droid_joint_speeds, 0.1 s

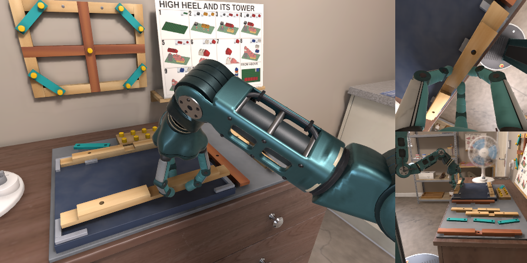R joints -11 -13 126 -27 -74 -146, 376 -3 71, 11 -6 -99, -90 42 -12, 32, tips 0 -27 153, 20 11 152, -20 12 153. Torso joints 807. Base. Camera 102 296 386, 55 -71 -44, -78 -62 3

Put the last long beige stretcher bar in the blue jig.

[0.00, 0.00, 0.00, 0.00, 0.00, 0.00, 0.88, 0.000, 0.000, 0.000, 0.000, 0.000, 0.000, 0.000, 0.000, 0.000, 0.000, 0.000, 0.000, 0.00]
